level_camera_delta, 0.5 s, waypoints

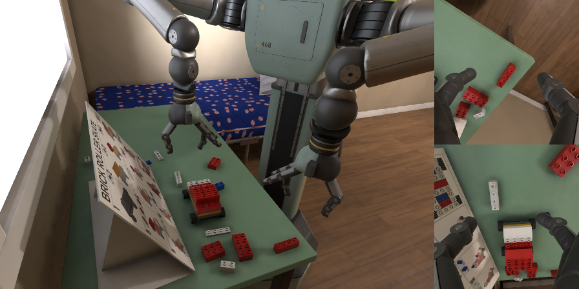R -75 403 669, 1 100 -1, 95 -1 32, 75, tips 0 -48 145, 23 101 131, 0 45 146, -23 98 133. L 234 413 463, 0 100 2, 76 2 -65, 77, tips 0 49 145, 23 -103 129, 0 -46 146, -23 -103 129. Base. Camera 530, 3 50 86, 100 -5 0

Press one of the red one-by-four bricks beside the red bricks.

R434491633501500502501t500500500i500502498m500501500r500501499 L486508484501567501500t500500500i500501500m500500500r500500499 B500500500
